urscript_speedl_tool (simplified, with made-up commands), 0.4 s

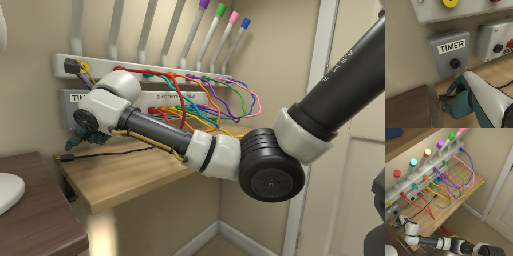R -302 145 459, -67 73 -11, -12 3 99, 12, tips 15 28 124, 15 66 125, 7 43 74, -10 40 66, -22 39 59. Base. Camera 979, 1 20 98, 100 -3 0

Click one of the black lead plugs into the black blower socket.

speedl(in_tool([-0.002, 0.006, 0.012, 0.02, -0.02, 0.00]), a=5)
rq_move(224)
set_thumb([0.000, 0.000, 0.000])
set_index([0.000, 0.000, 0.000])
set_middle([0.000, 0.000, 0.000])
set_ring([0.000, 0.000, 0.000])
set_little([0.000, 0.000, 0.000])
set_base([0.000, 0.000, 0.000])
